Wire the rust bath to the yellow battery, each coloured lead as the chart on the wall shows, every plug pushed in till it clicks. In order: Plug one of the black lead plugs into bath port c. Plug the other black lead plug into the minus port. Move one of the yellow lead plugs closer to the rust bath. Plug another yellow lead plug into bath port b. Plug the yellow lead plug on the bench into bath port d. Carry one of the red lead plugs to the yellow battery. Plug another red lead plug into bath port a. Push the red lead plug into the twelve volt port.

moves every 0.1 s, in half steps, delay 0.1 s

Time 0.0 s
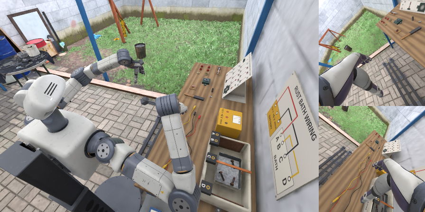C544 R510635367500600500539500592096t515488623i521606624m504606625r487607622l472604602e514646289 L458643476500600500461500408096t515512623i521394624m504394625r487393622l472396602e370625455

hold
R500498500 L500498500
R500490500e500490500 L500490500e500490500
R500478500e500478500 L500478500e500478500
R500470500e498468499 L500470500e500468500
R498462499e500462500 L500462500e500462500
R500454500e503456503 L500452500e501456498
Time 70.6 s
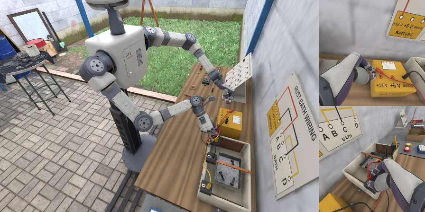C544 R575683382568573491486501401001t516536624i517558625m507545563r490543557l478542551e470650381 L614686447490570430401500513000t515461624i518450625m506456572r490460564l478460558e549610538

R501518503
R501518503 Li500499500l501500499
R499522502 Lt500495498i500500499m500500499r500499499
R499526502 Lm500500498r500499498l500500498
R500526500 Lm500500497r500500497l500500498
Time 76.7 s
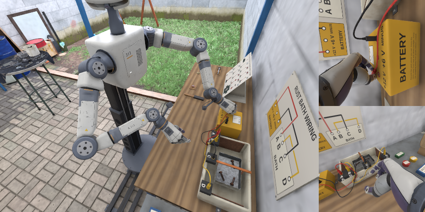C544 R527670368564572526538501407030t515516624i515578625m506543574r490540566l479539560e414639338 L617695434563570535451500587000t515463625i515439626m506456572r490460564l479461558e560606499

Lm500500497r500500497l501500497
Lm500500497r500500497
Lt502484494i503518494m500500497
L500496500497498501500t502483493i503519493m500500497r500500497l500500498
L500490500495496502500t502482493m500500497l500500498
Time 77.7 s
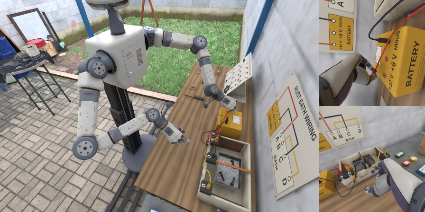C544 R527670368564572526538501407030t515516624i515578625m506543574r490540566l479539560e414639338 L616689433555578529440512579001t515464625i516440626m506455564r490459557l479460552e561603504

R500500500 L495490507471480508500i501509497l500499500
L495494507471480508500
L496494509471478508500e495506524
L495492509471480510500e495506524
R500500500 L495492509471480510500e495508526
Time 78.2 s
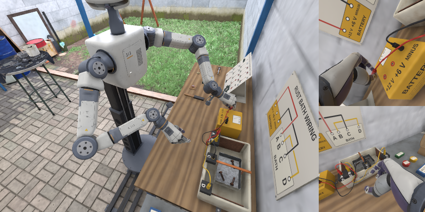C544 R527670368564572526538501407030t515516624i515578625m506543574r490540566l479539560e414639338 L614687435543589515425526560001t515463624i516439626m506455564r490458557l478459552e559605512

L496494509471480508500e495508526
L496494509471480508500e493510523
L495494509471480508500e493508525
L495494509471478508500
L494496511471478508500
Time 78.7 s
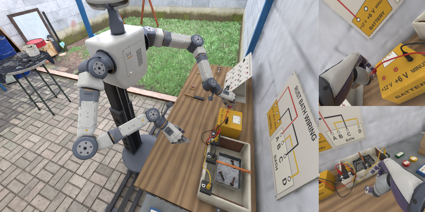C544 R527670368564572526538501407030t515516624i515578625m506543574r490540566l479539560e414639338 L612685437534594497412533535001t515463624i516439626m506455564r490458557l478459552e557608518

L494496511471480508500
L494498511471480508500
L496500511471480508500
L494502511471480510500
L496502511471480510500
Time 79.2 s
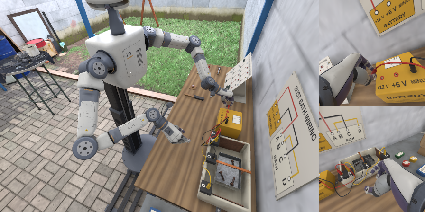C544 R527670368564572526538501407030t515516624i515578625m506543574r490540566l479539560e414639338 L611685439528593477405531508001t515463624i516440626m506455564r490458557l478459552e554612525

L496502511471480508500e491506518
L494502511471480508500
L494504511471480508500
L493504512471478508500
L495502513471478508500
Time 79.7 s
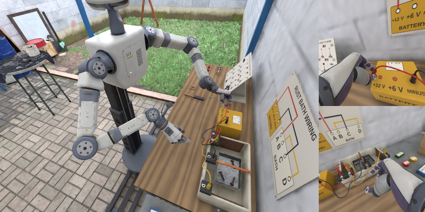C544 R527670368564572526538501407030t515516624i515578625m506543574r490540566l479539560e414639338 L609685441527586457404521482001t515463624i516440626m506455564r490458557l478459552e551615530

L496502511471480508500
L494504511471480508500
L492504510471480508500
L494504511474482507500
L496502509476484506500e492504510
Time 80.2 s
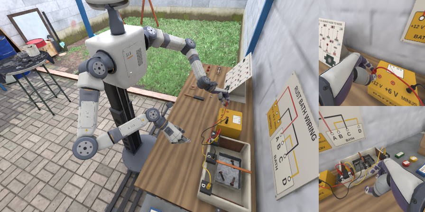C544 R527670368564572526538501407030t515516624i515578625m506543574r490540566l479539560e414639338 L608685443530576442408507462001t515463624i516440626m506455564r490458557l478459552e548618533

L498502506483490504500
L497502503490494503500
hold
L500500500499498502500
hold
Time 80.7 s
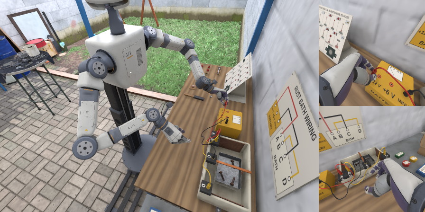C544 R527670368564572526538501407030t515516624i515578625m506543574r490540566l479539560e414639338 L607686444532570436411500455001t515464624i516440626m506455564r490458557l478459552e547619535

hold
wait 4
Lt502490497i501509498
hold
hold
hold
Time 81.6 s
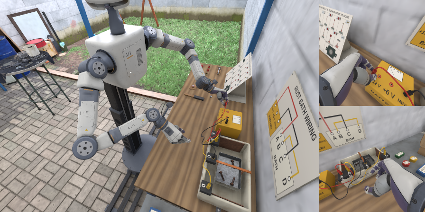C544 R527670368564572526538501407030t515516624i515578625m506543574r490540566l479539560e414639338 L607686444532570436411499454001t515463624i515439626m506455564r490458557l478459552e547619535

hold
hold
hold
hold
hold
hold
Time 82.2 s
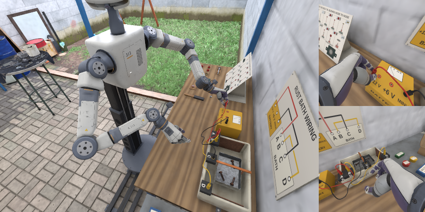C544 R527670368564572526538501407030t515516624i515578625m506543574r490540566l479539560e414639338 L607686444532570436411499454001t515463624i515439626m506455564r490458557l478459552e547619535

hold
hold
hold
hold
hold
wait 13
